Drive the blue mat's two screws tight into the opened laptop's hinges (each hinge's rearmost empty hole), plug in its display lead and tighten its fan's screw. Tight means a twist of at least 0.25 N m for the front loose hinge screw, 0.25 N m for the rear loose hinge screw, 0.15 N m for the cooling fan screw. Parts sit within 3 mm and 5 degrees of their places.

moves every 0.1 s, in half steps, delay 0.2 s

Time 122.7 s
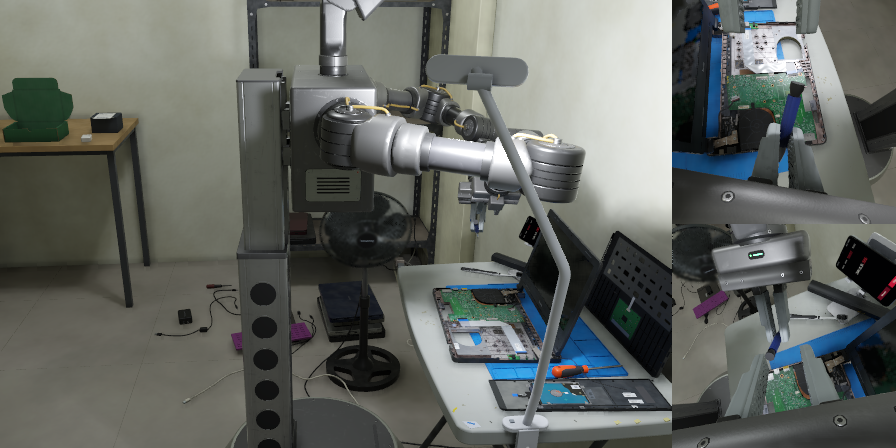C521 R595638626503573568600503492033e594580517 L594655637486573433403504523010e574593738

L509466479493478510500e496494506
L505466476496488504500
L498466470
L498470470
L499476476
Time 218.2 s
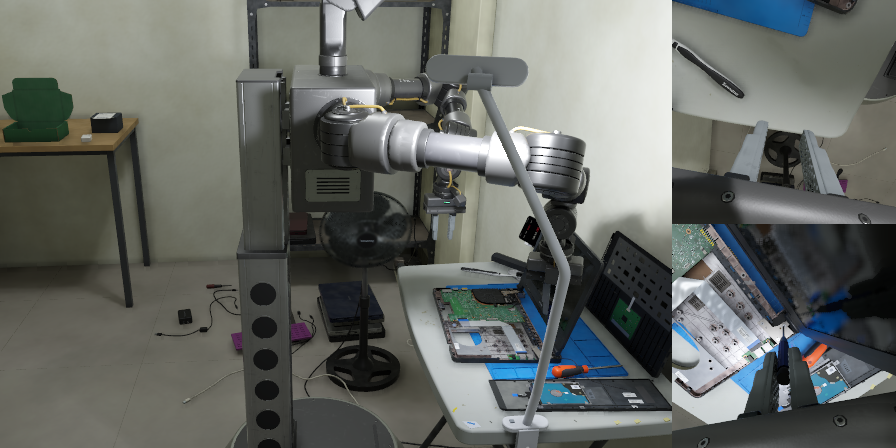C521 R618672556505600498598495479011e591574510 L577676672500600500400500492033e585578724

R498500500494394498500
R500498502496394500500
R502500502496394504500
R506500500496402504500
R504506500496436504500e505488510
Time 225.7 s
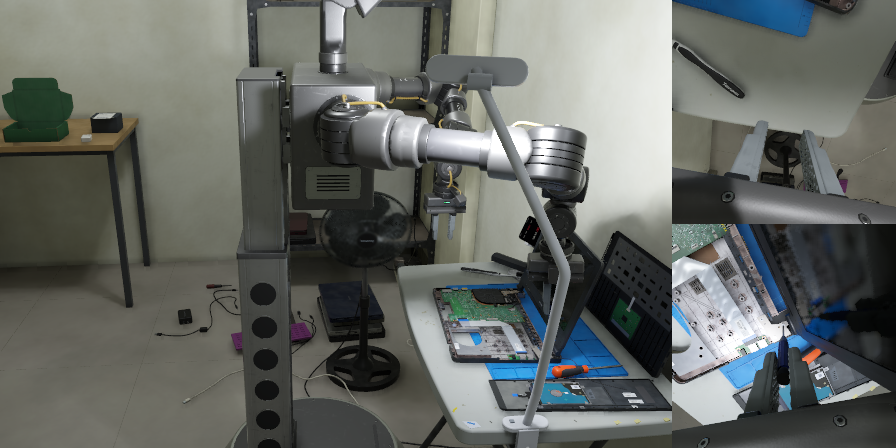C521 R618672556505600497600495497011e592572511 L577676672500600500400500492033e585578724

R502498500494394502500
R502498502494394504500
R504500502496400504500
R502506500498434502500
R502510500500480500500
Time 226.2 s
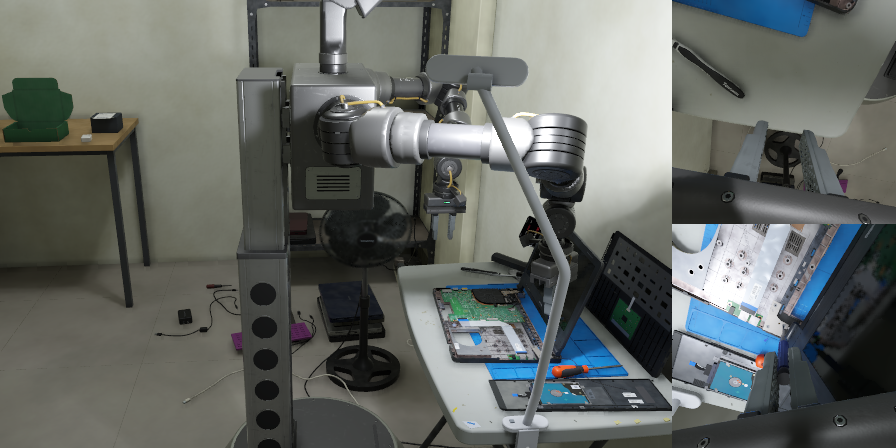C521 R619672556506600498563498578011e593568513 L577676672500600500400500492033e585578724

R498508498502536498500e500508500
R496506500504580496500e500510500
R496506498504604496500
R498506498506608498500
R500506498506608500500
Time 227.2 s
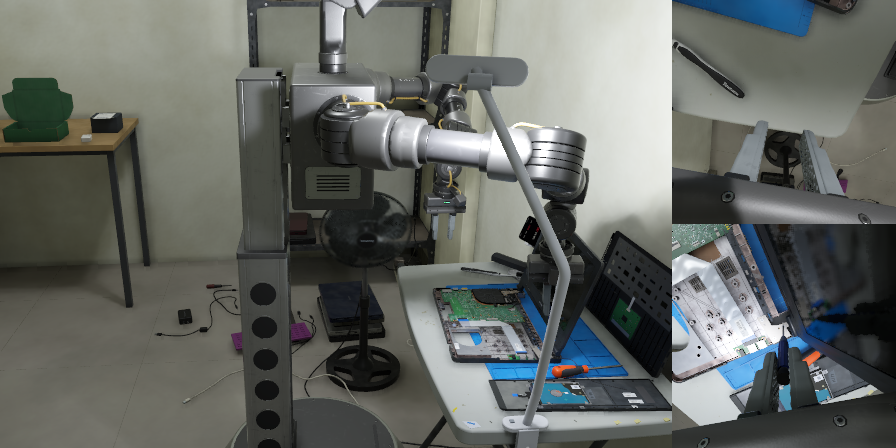C521 R618673556505600497593495464011e592574511 L577676672500600500400500492033e585578724

R504506498504610508500e502516504
R504506498502610508500
R504506498502608506500
R502506498500602504500e498518498
R500506498500568502500
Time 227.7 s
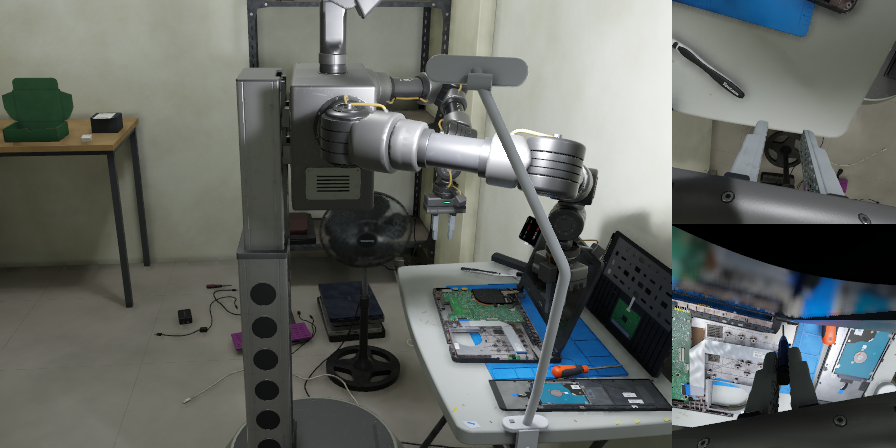C521 R619673556498600499528500404011e592578510 L577676672500600500400500492033e585578724

R498506498500528500500
hold
hold
hold
R500498498
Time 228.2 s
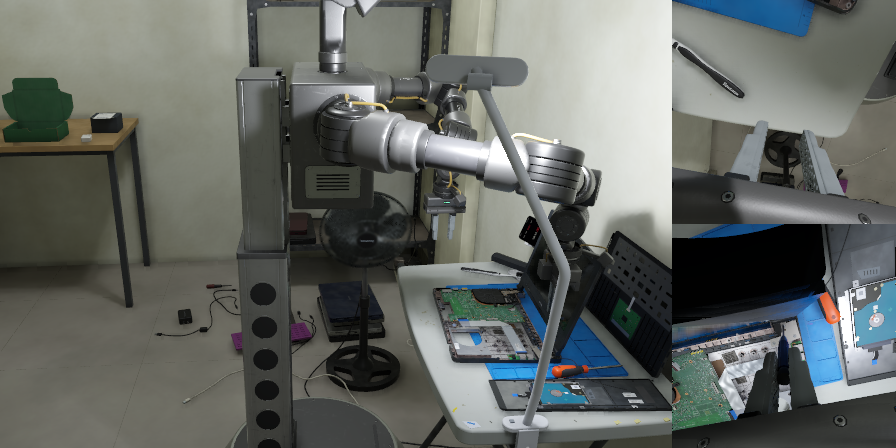C521 R619673556497600500499500400011e591579510 L577676672500600500400500492033e585578724

R500492498498496500500
R500488500498464500500
R498488500500426498500
R496490500500406496500
R494492498498400494500e502474500
R494492500496400494500
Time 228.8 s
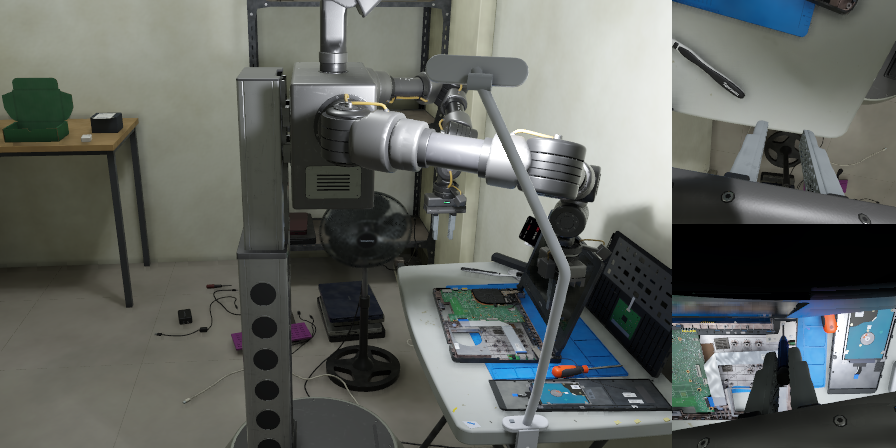C521 R619671556499600499539500408011e591576510 L577676672500600500400500492033e585578724

R494490500496400494500
R496490502496400496500
R496492500496402498500e500478502
R502492502494402498500e502474506
R506492504494406500500e505476512
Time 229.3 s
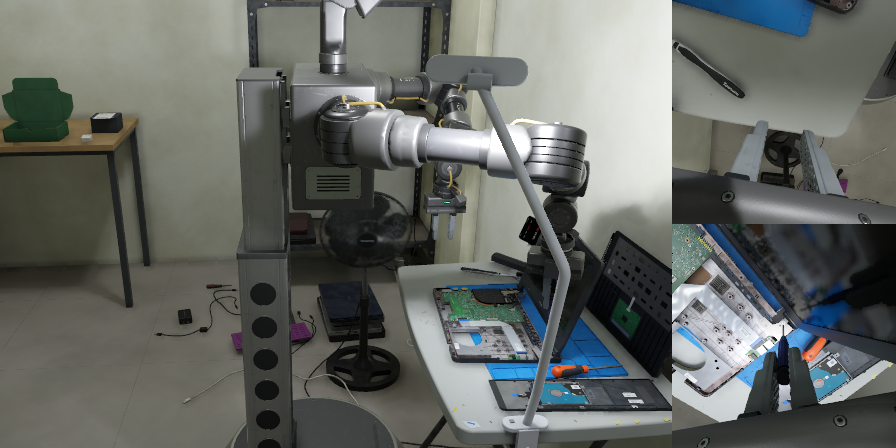C521 R618669556505600497595495471011e592570510 L577676672500600500400500492033e585578724

R506494504496440500500
R504496502498474500500
R500500498
hold
hold
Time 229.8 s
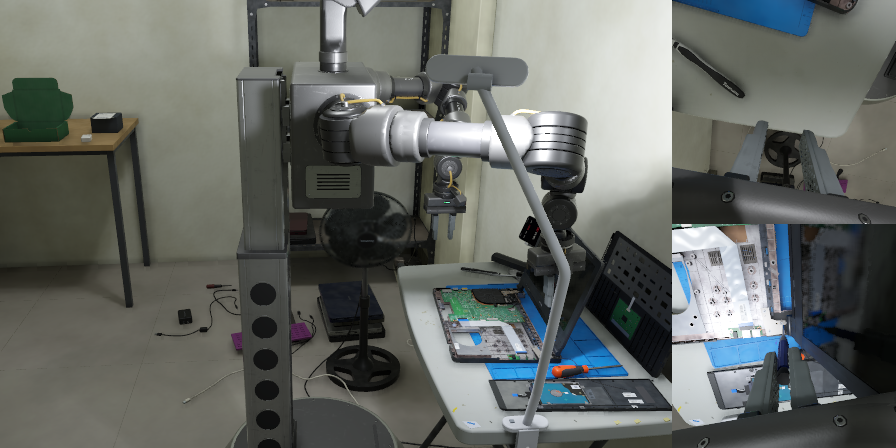C521 R619668557506600497599494516011e592567512 L577676672500600500400500492033e585578724

R496506498498470500500
R494512496494438500500
R496514496494422502500
R502514500496420502500
R506514500496418504500e502492508
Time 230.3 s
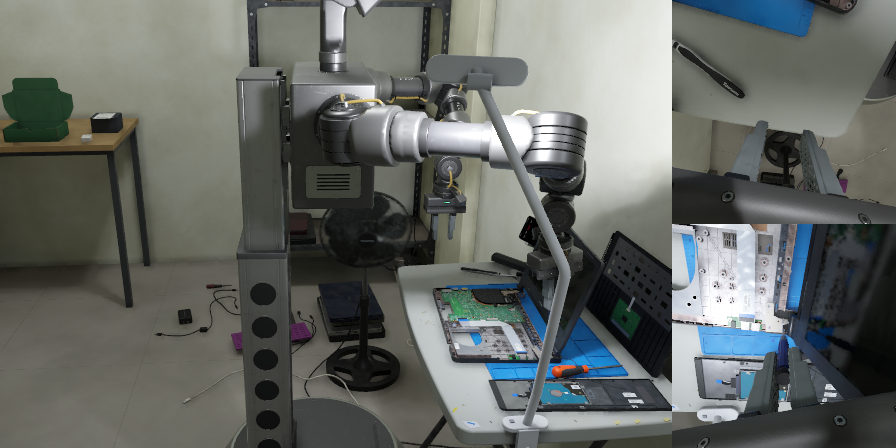C521 R618670556507600496588496548011e592567512 L577676672500600500400500492033e585578724

R506514502496424504500e502502504
R502514500498450502500e500512498
R500514500500486500500e497524490
R498510500502538498500e498524492
R496506500504580496500e498520492
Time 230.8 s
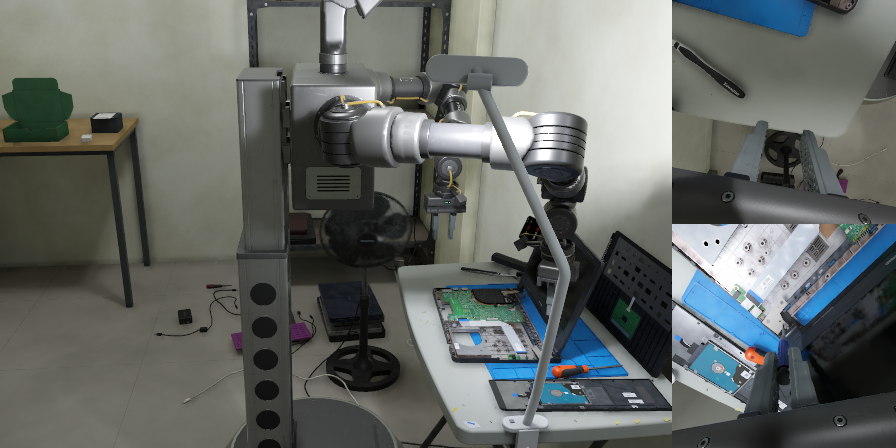C521 R619673556506600497555499584011e593569512 L577676672500600500400500492033e585578724

R496506498506602496500
R496506498506606496500
R498506498506608498500
R500506498506608500500
R500506498506608500500e500512500
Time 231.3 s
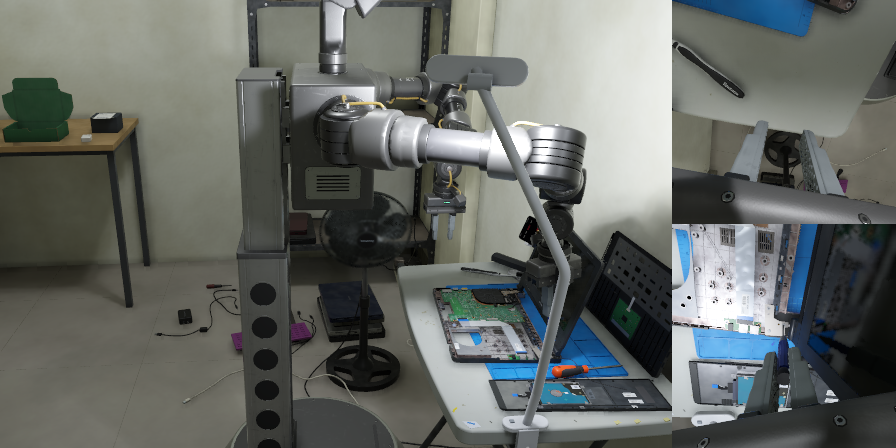C521 R618673556507600496598494519011e592574511 L577676672500600500400500492033e585578724

R498506498506608498500e500504500
R500506498504610500500
R504506498504608506500
R506504498504608508500
R506504498504608506500e500518500
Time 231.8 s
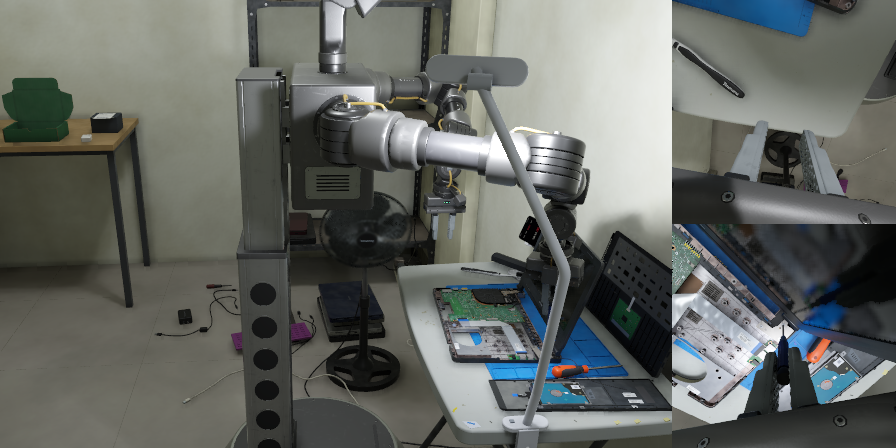C521 R618673556502600497574496433011e592577511 L577676672500600500400500492033e585578724

R504504498502608504500
R504504498500602504500
R502498498500566502500
R500494498498522500500
R500492498498466498500
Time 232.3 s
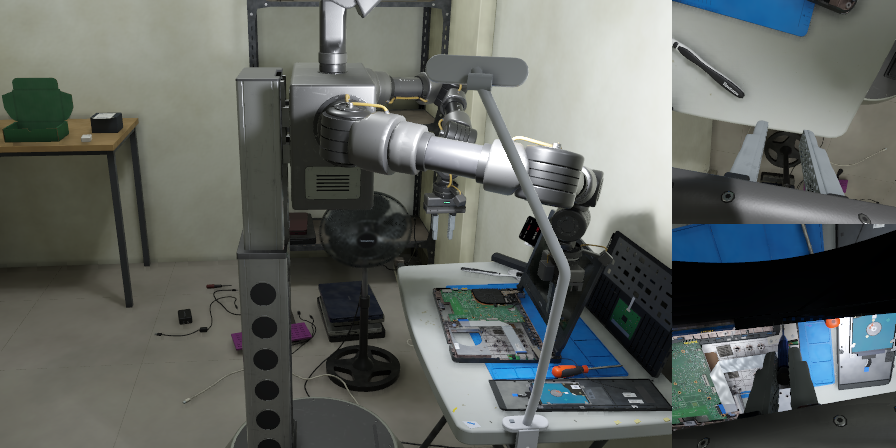C521 R619673556496600500501501400011e591581510 L577676672500600500400500492033e585578724

R498494500498422496500
R496498500498398496500e504480506
R494500500498394494500
R494500500496394494500
R494500500496396492500e500480498
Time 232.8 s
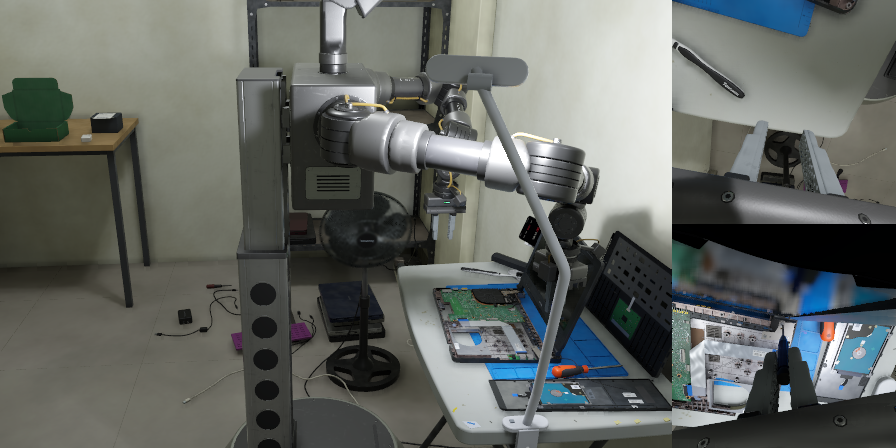C521 R619672556500600497558498419011e592578510 L577676672500600500400500492033e585578724

R496500500496394496500
R500498500494394500500
R502498500492394502500
R502500502494394500500
R502500502494394500500
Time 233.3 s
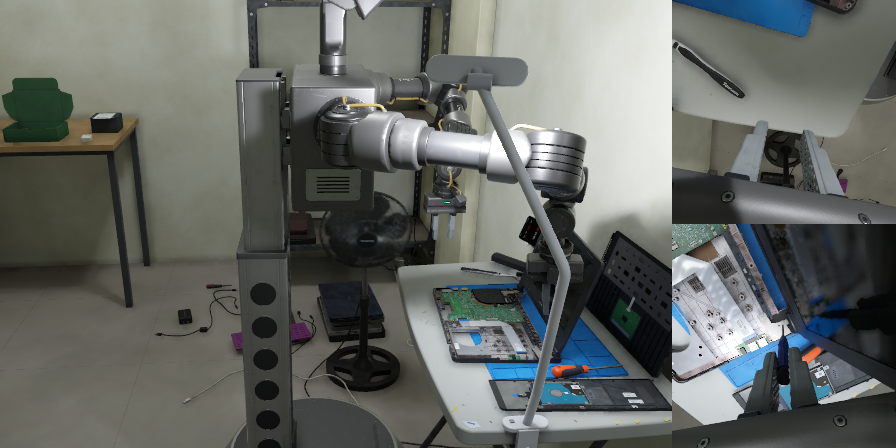C521 R618672556506600495600494497011e592574511 L577676672500600500400500492033e585578724

R502498500494394502500
R504498500494394504500
R504500502496402506500e502482504
R502506502498434504500
R502510500500480500500
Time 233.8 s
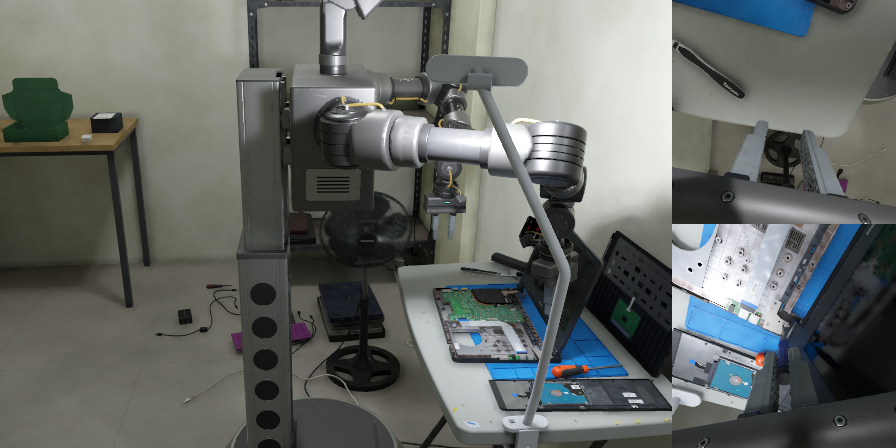C521 R619672556506600497563498577011e592570512 L577676672500600500400500492033e585578724

R498510498502536498500
R498506498504580496500
R496506498504602496500
R496506498506608496500e500516496
R498506498506608498500
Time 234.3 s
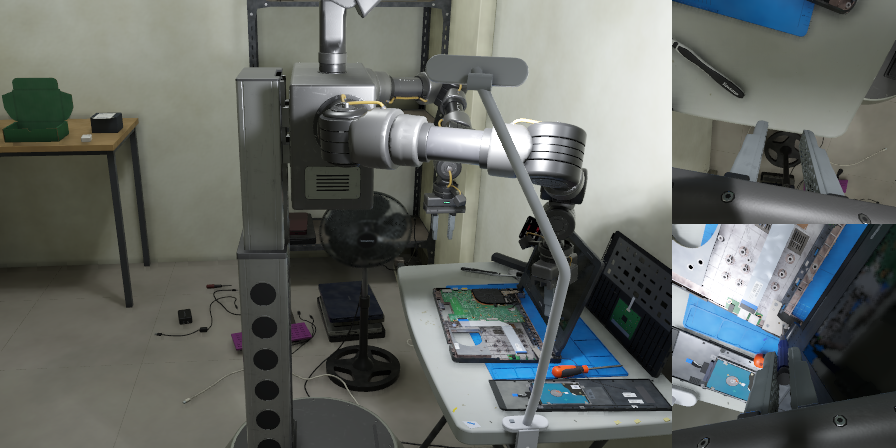C521 R618673556507600496585496553011e592573511 L577676672500600500400500492033e585578724

R500506498506608500500
R498506498506608500500e500512500
R498506498506610498500
R500506498504608502500
R504506498504610506500
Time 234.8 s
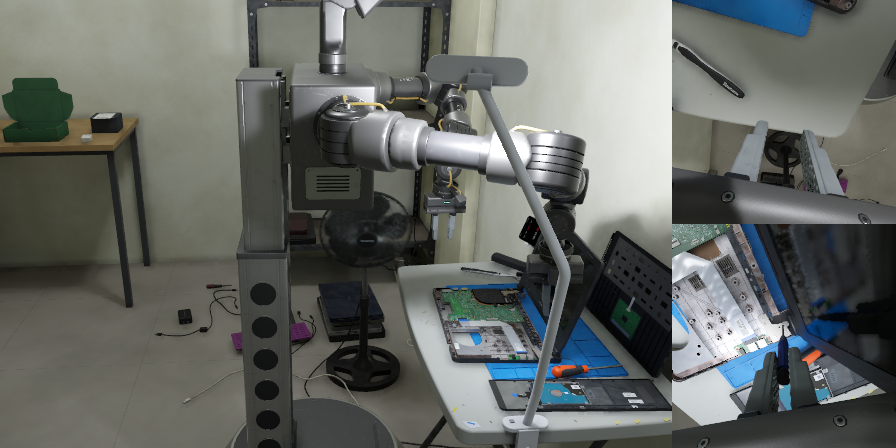C521 R618673556505600496593494465011e592575510 L577676672500600500400500492033e585578724

R506506498504608508500e500518502
R506506498502608506500
R504506498500608504500
R502506496500602504500
R502506496500568502500
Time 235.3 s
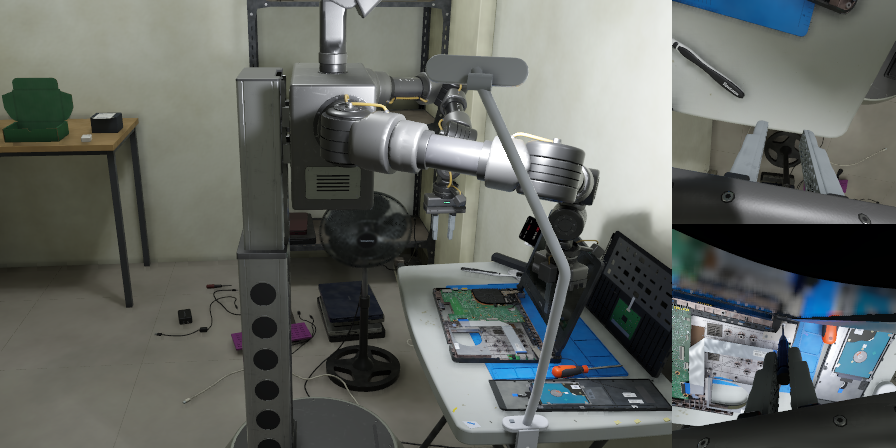C521 R619673557497600499528500404011e591580511 L577676672500600500400500492033e585578724

hold
hold
R500506496498502500500
hold
R500502496e502494502
R500494496e504484504
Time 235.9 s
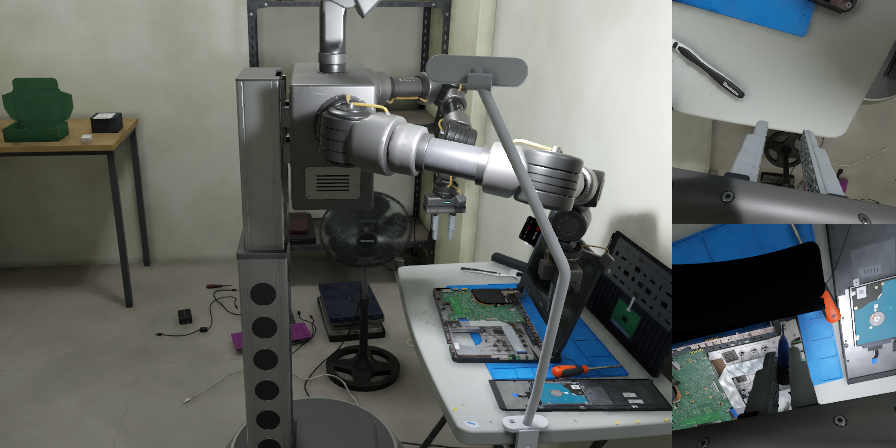C521 R619673556496600501499501400011e591582509 L577676672500600500400500492033e585578724

R498490498498480500500e504472506
R498488500500444498500e506466508
R496490500498414496500e504470508
R496490500498402496500e502470508
R494490500498400494500
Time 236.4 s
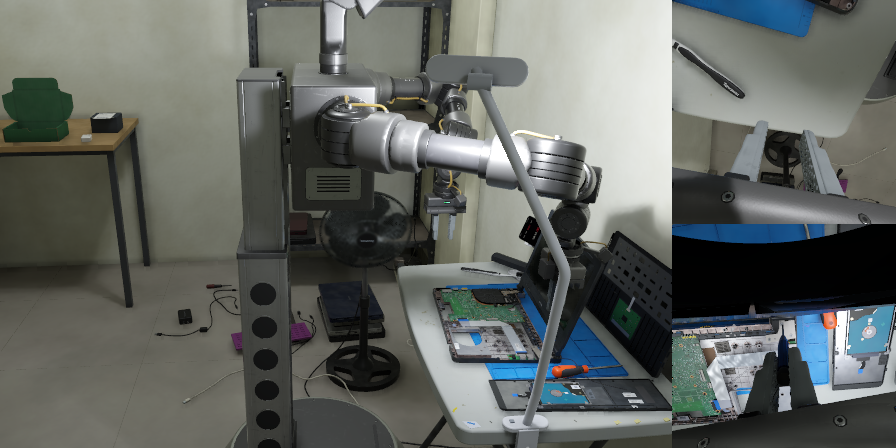C521 R619671556497600498531499405011e592576511 L577676672500600500400500492033e585578724

R492490500496400492500
R492492500496400492500
R496490500494400496500
R502490500494400500500
R508490504494400502500
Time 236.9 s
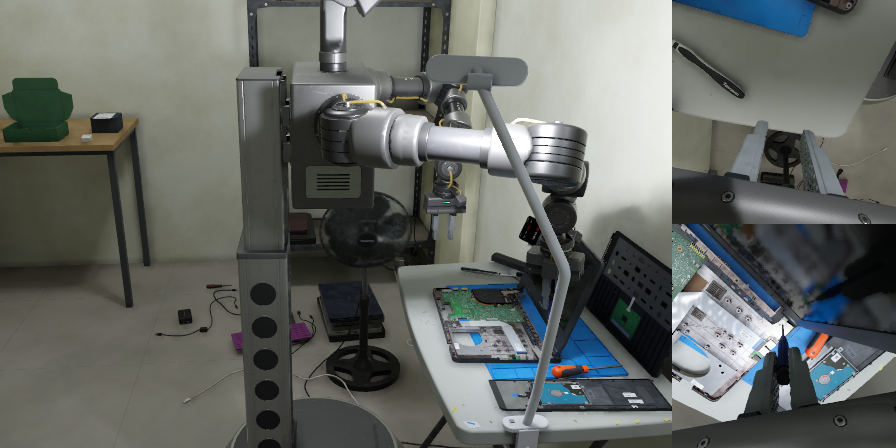C521 R617669556505600496593494463011e592571511 L577676672500600500400500492033e585578724

R508494505496420502500
R506496504498458500500
R500498500
hold
R500500500500500500500
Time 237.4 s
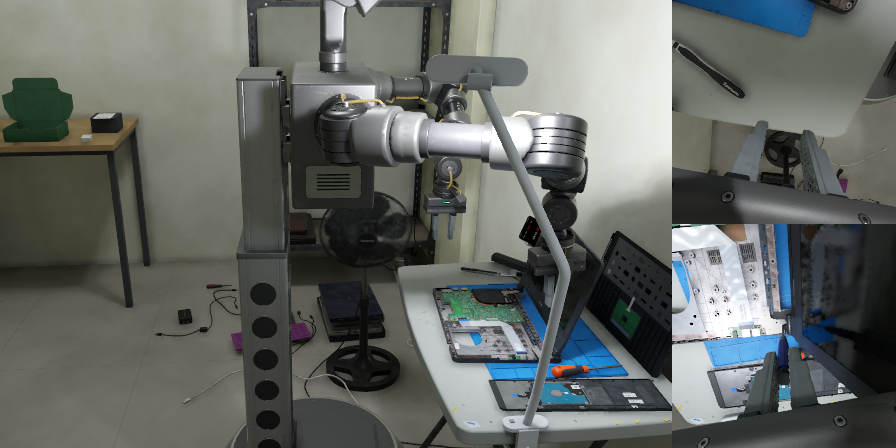C521 R619668557506600496599494515011e592568512 L577676672500600500400500492033e585578724

R500500500
R500502500498494500500
R496506498496470500500
R496510498494440500500
R498514498496424502500
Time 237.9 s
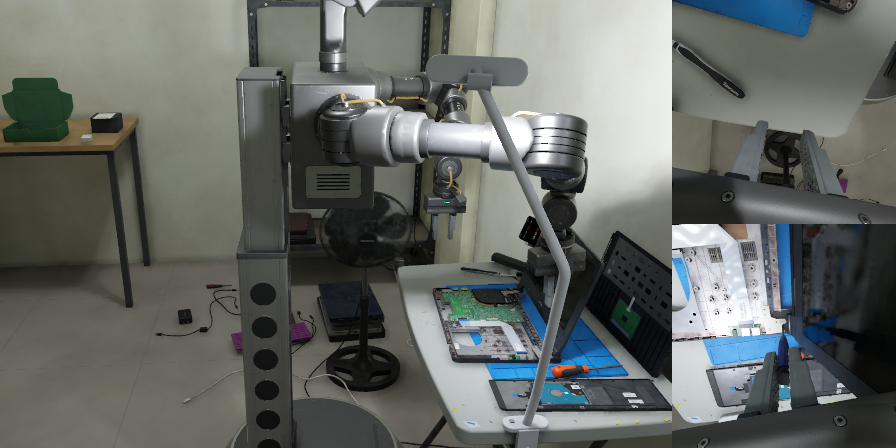C521 R619668556507600495597495523011e592568512 L577676672500600500400500492033e585578724

R502516500496420504500
R504516500496418504500e502494506
R504514502498422504500e502492508
R504514502498450502500
R502512502500488500500
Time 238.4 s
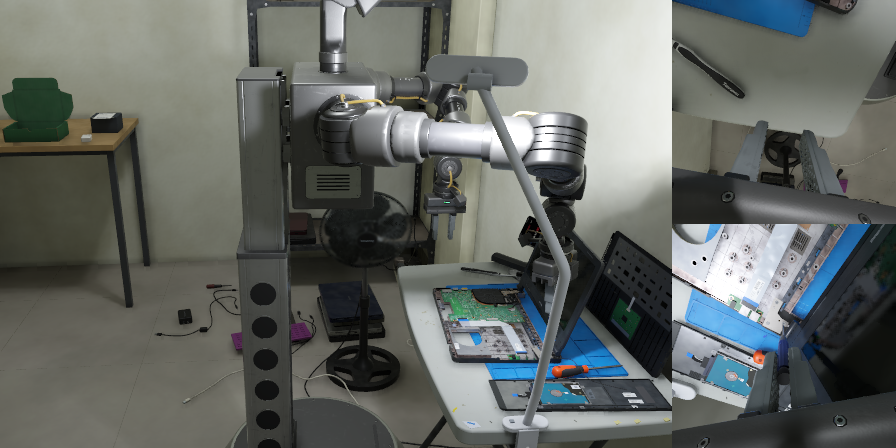C521 R619672556507600497561499579011e593567513 L577676672500600500400500492033e585578724

R498508498502538498500
R496506498504578496500
R496506498504602496500
R496506498504608496500e500520498
R498506498506608498500
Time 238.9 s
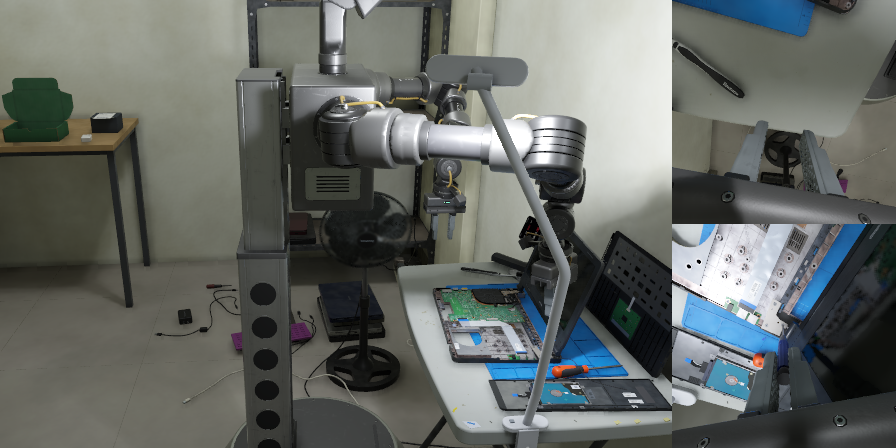C521 R619673556507600495585496553011e593571513 L577676672500600500400500492033e585578724

R498506498506610498500
R498506498508610498500e498522492
R496506498508608498500
R500506498506608502500
R502506500506608506500
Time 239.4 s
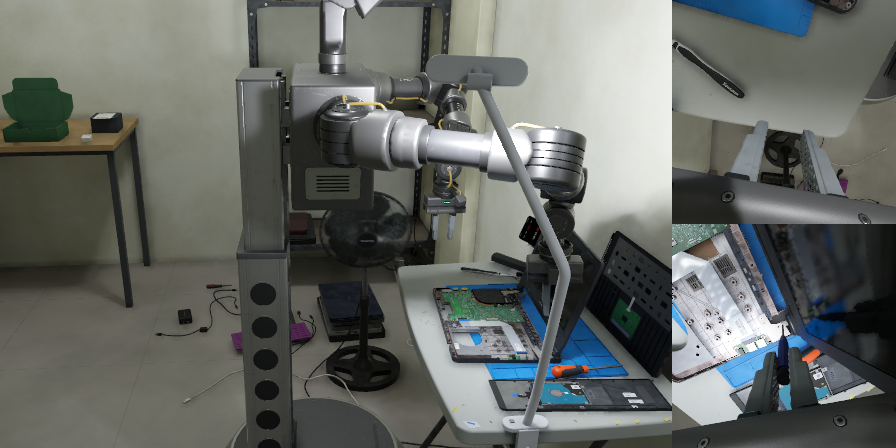C521 R618673556505600495593494465011e592575512 L577676672500600500400500492033e585578724

R504504500504610508500e498518500
R504506500504608506500
R504506500502610506500
R504504498502602504500e496516492
R502500498500566504500
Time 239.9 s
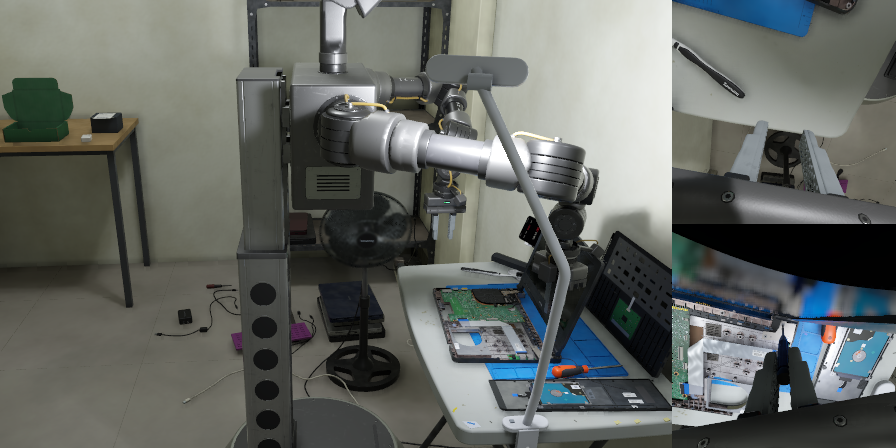C521 R619673556496600498527499404011e592580511 L577676672500600500400500492033e585578724

R500494498500522502500e502484502
R498494500500464498500
R496494500500422494500e506470506
R494498500498400494500
R496498500496396494500
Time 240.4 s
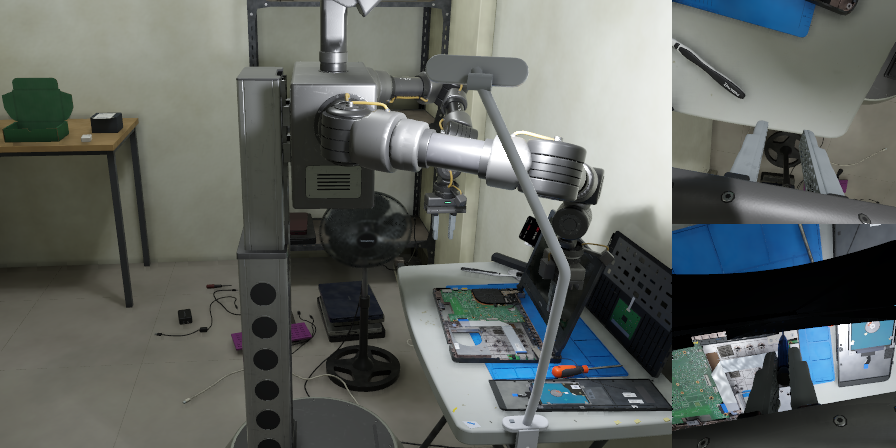C521 R619673556496600499525500403011e592577511 L577676672500600500400500492033e585578724

R496500500496392494500
R494500498496394494500
R496500498494394496500
R500500500494394500500
R504500502494394502500
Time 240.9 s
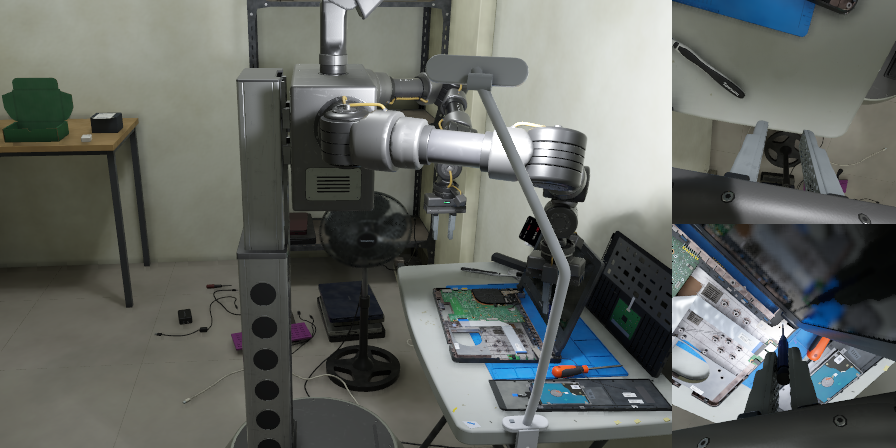C521 R618673556504600495592494461011e592573512 L577676672500600500400500492033e585578724

R504498502494396502500e502482506
R502498502494394500500
R502498500494394502500e502476508
R502500500496392504500
R504500502496400506500e503474510
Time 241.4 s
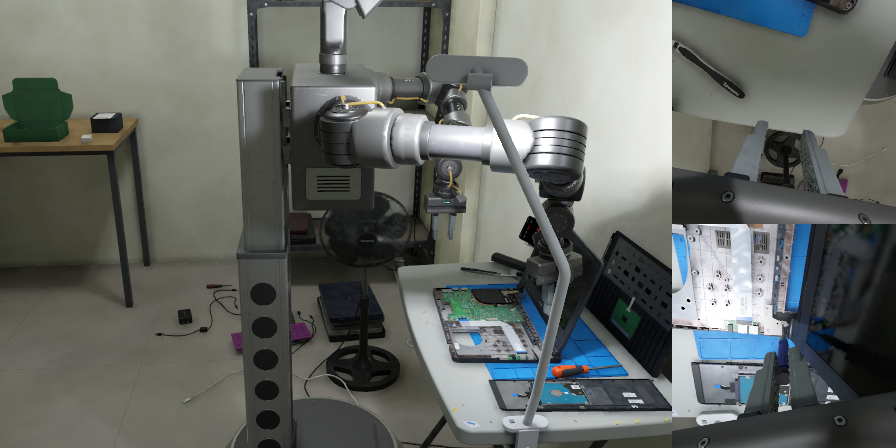C521 R619672556507600495586496551011e593568514 L577676672500600500400500492033e585578724

R504506500498436504500
R502510502500482500500
R498508500502536498500
R496506500504578494500e500514498
R496506498506602496500
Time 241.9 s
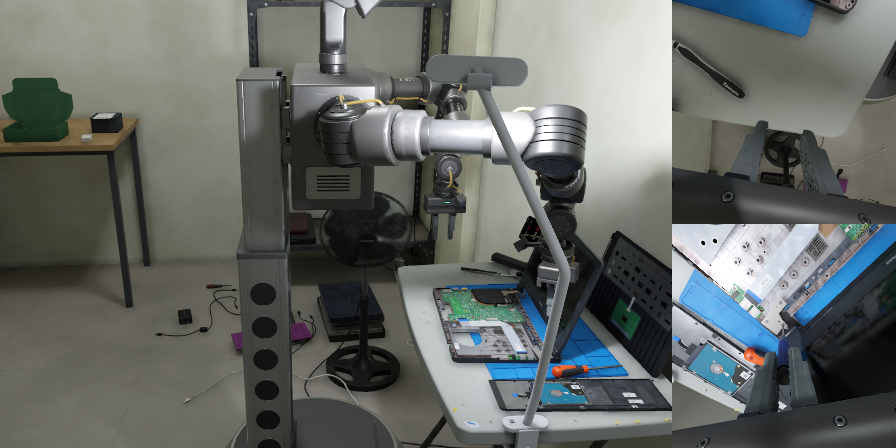C521 R619673556507600496561499579011e593566515 L577676672500600500400500492033e585578724

R496506498506608496500
R498506498506610498500
R498506498506608500500e498522496
R498506498508608500500
R498506498506608498500
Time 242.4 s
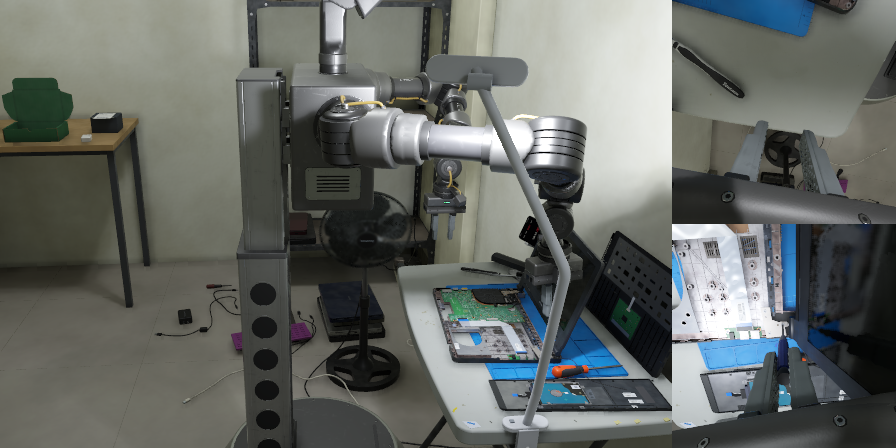C521 R618673556506600495600494501011e593571514 L577676672500600500400500492033e585578724

R500506500506610500500e498520494
R502506500506608504500
R504506498506608506500
R504506498504608508500
R504506498502608506500
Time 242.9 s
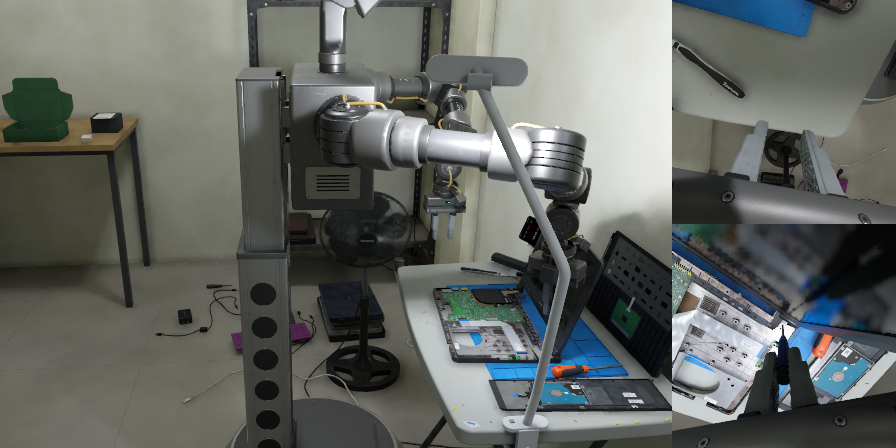C521 R619673556500600496560497420011e592575512 L577676672500600500400500492033e585578724

R504506500500602506500e496518496
R502506500500568504500
hold
hold
hold
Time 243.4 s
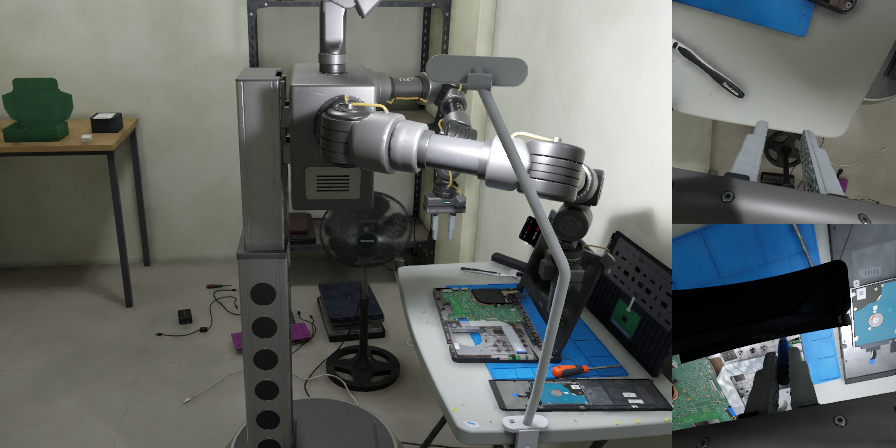C521 R619673556494600500499500400011e592579511 L577676672500600500400500492033e585578724

R500498498
R498492498500496500500
R498488498500462498500
R496488500500426496500
R494490500498404494500
R494490500498402494500e504472504
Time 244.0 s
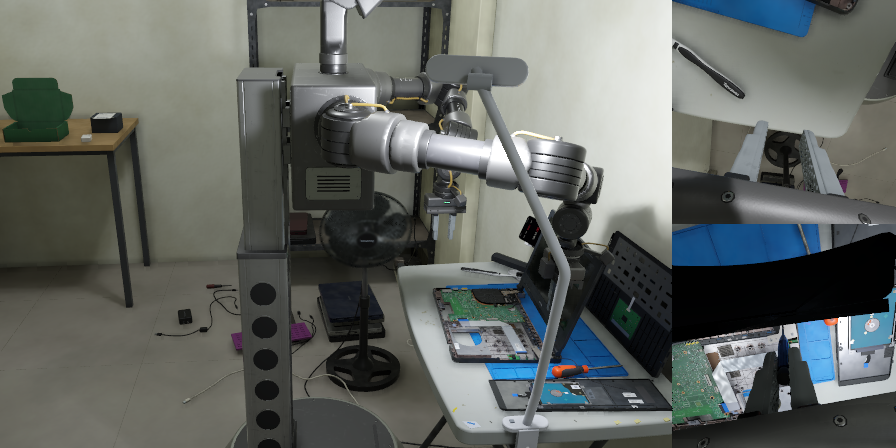C521 R619672556496600499524500403011e592577511 L577676672500600500400500492033e585578724

R494490500496400494500e504470502
R494490500496402494500e502470500
R496492500494400496500
R502490500494400498500
R504492502494400500500
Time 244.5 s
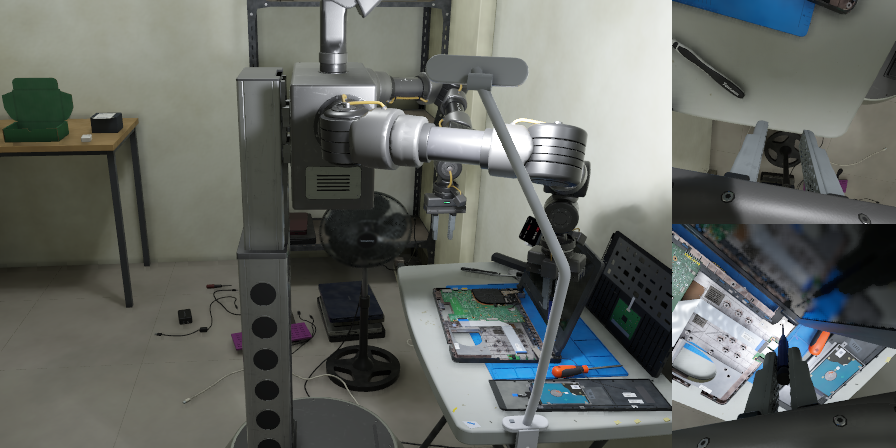C521 R618669556504600495589494455011e592570512 L577676672500600500400500492033e585577724

R508490504494408502500
R506494502496440502500
hold
R498500500500496500500
hold
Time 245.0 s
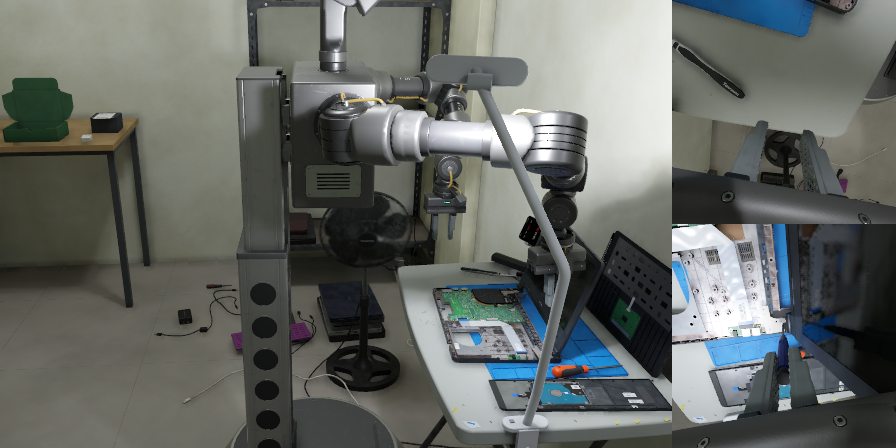C521 R619668557506600494599495515011e593567513 L577676672500600500400500492033e585578724

hold
R498506498498468500500
R496512496496436500500
R498516498496420502500
R502514500496420504500
